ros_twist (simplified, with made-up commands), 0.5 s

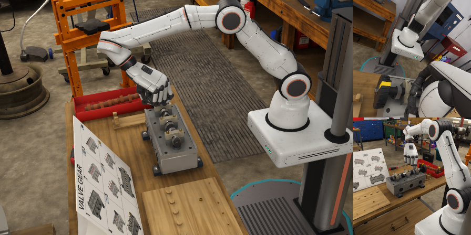R 563 -91 151, -1 -2 -100, -88 48 0, 0, tips 25 54 155, 27 78 158, 9 64 89, -15 60 80, -32 59 72. Base. Camera 759 1172 958, -17 -81 -56, -97 24 -5

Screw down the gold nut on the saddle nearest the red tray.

twist: {linear: {x: 0.003, y: -0.001, z: -0.001}, angular: {x: 0.01, y: 0.00, z: -0.69}}
gripper: {position: 0.000}
thumb: {thumb_x: 0.000, thumb_y: 0.000, thumb_z: 0.000}
index: {index_x: 0.000, index_y: 0.000, index_z: 0.000}
middle: {middle_x: 0.000, middle_y: 0.000, middle_z: 0.000}
ring: {ring_x: 0.000, ring_y: 0.000, ring_z: 0.000}
little: {little_x: 0.000, little_y: 0.000, little_z: 0.000}
cmd_vel: {linear: {x: 0.000, y: 0.000}, angular: {z: 0.000}}
